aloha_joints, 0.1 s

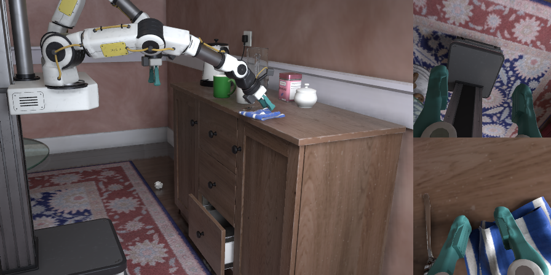R joints 29 75 41 52 130 -20 7, 741 -275 832, 72 4 -70, 5 -100 -1, 27. L joints -23 18 1 114 -1 47 25, 402 26 895, 0 0 -100, 0 -100 0, 72. Torso joints 572. Camera -12 -1481 1109, 38 88 -28, 92 -39 1
[-0.400, 0.320, 0.023, 1.994, -0.011, 0.827, 0.428, 1.00, 0.509, 1.309, 0.724, 0.910, 2.273, -0.345, 0.122, 0.38, 0.572]

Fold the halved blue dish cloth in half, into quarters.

[-0.400, 0.320, 0.023, 1.994, -0.011, 0.827, 0.428, 1.00, 0.504, 1.328, 0.718, 0.901, 2.266, -0.332, 0.124, 0.38, 0.572]
